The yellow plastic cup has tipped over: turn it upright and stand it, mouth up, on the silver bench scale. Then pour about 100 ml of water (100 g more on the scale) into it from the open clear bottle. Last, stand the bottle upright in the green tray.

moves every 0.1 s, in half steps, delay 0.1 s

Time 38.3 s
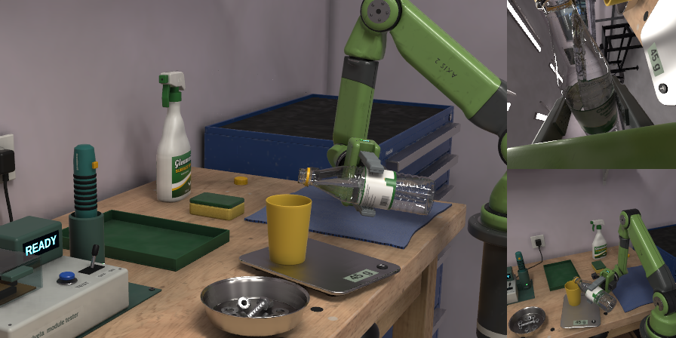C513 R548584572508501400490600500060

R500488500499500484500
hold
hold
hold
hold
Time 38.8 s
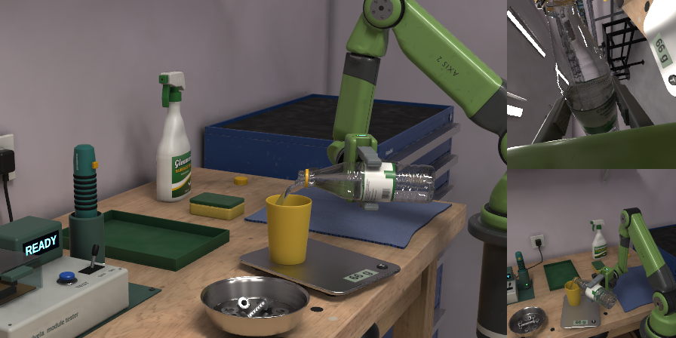C513 R548582572508500400497600500060

R498498500
hold
hold
hold
hold
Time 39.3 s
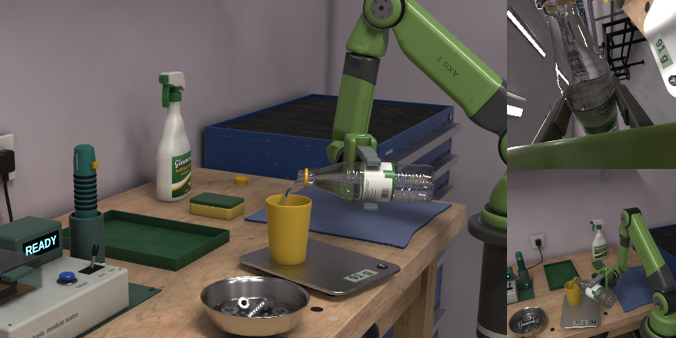C513 R547582572508500400497600500060

hold
hold
hold
hold
hold
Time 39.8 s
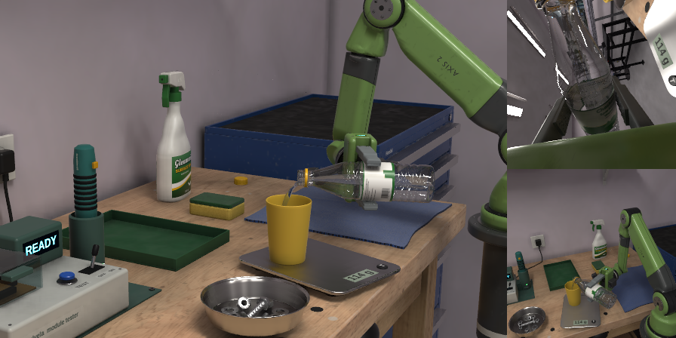C513 R547582572508500400497600500060

hold
hold
hold
hold
hold
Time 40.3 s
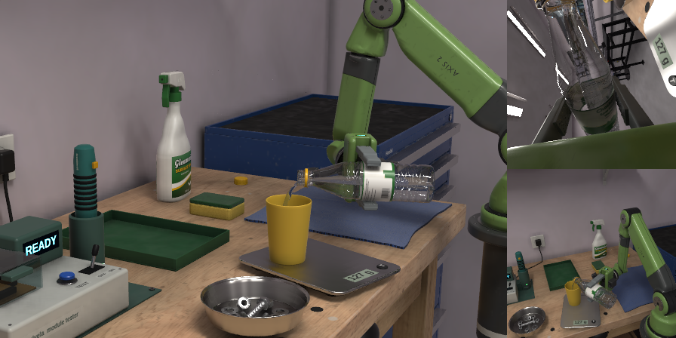C513 R547582572508500400497600500060

hold
hold
hold
hold
hold
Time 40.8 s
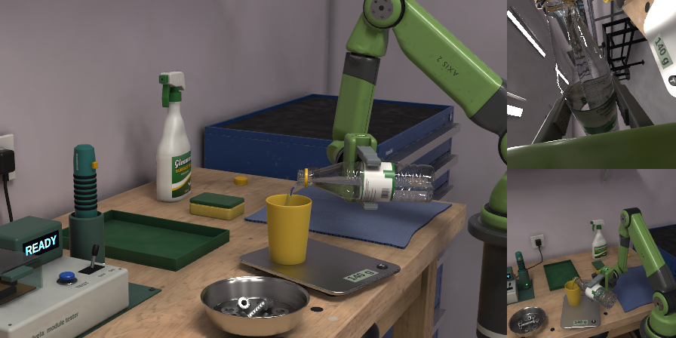C513 R547582572508500400497600500060

hold
R502510500501500514500
R502522500500500531500
R500526500500500539500
R498522500500500539500
